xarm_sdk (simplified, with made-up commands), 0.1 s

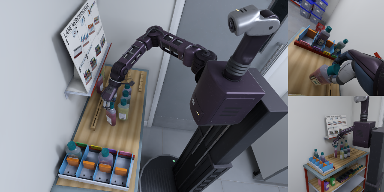R 475 -173 212, 0 -1 -100, 59 80 -1, 27, tips 13 18 104, 21 57 105, 5 58 105, -9 36 47, -18 35 42. Base. Camera 447 432 954, -15 -66 -73, -99 10 12
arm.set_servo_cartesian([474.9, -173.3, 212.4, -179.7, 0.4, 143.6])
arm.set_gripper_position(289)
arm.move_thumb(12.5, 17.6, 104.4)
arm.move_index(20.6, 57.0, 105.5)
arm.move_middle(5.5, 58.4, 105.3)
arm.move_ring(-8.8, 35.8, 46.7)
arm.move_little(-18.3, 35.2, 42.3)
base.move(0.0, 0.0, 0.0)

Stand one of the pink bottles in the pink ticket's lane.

arm.set_servo_cartesian([466.2, -151.8, 221.9, -179.9, -0.2, 151.1])
arm.set_gripper_position(132)
arm.move_thumb(13.4, 33.1, 100.7)
arm.move_index(19.2, 48.6, 103.4)
arm.move_middle(5.2, 49.8, 102.3)
arm.move_ring(-9.0, 36.0, 46.4)
arm.move_little(-18.0, 35.2, 42.2)
base.move(-0.1, 0.1, 0.0)
